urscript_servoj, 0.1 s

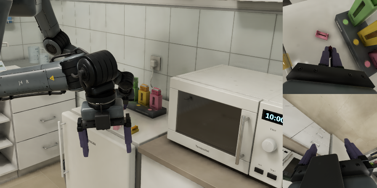R joints -22 -5 24 130 37 -108 40, 252 -389 253, 10 7 -99, -98 16 -9, 94. L joints 11 25 -36 67 18 -78 -79, 435 405 56, 3 56 -83, 100 -6 0, 12. Torso joints 710. Base. Camera 169 -1051 615, 23 92 -31, 97 -24 2
servoj([-0.3870, -0.0814, 0.4147, 2.2747, 0.6514, -1.8894, 0.6907]) # right
rq_move(0) # right
servoj([0.1861, 0.4311, -0.6326, 1.1710, 0.3079, -1.3634, -1.3764]) # left
rq_move(224) # left
set_torso([0.710])
set_base([0.000, 0.000, 0.0000])

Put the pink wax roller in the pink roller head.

servoj([-0.3878, -0.0812, 0.4135, 2.2751, 0.6513, -1.8880, 0.6919]) # right
servoj([0.1040, 0.5336, -0.6500, 1.3109, 0.2264, -1.2582, -1.4580]) # left
rq_move(255) # left
set_base([0.000, 0.000, 0.0001])
